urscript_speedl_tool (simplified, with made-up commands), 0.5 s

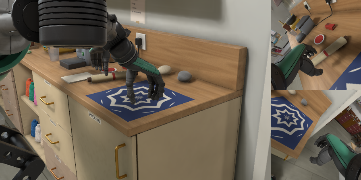R 11 329 830, -1 100 -1, 82 1 58, 50, tips 15 15 124, 21 79 126, 4 80 125, -12 80 122, -28 82 109. L -144 371 1267, 0 100 1, 27 1 -96, 64, tips 15 -7 125, 21 -87 126, 4 -86 125, -12 -87 122, -27 -89 109. Base. Camera 1232, -1 35 94, 100 3 0

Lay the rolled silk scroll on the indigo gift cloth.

right: speedl(in_tool([0.000, 0.000, 0.000, 0.00, 0.00, 0.00]), a=5)
right: rq_move(122)
right: set_thumb([0.000, 0.000, 0.000])
right: set_index([0.000, 0.000, 0.000])
right: set_middle([0.000, 0.000, 0.000])
right: set_ring([0.000, 0.000, 0.000])
right: set_little([0.000, 0.000, 0.000])
left: speedl(in_tool([0.079, -0.050, -0.004, 0.00, 0.01, 0.00]), a=5)
left: rq_move(96)
left: set_thumb([0.000, 0.001, 0.000])
left: set_index([0.000, 0.000, 0.000])
left: set_middle([0.000, 0.002, 0.000])
left: set_ring([0.000, 0.000, 0.000])
left: set_little([0.000, 0.000, 0.000])
set_base([0.000, 0.000, 0.000])
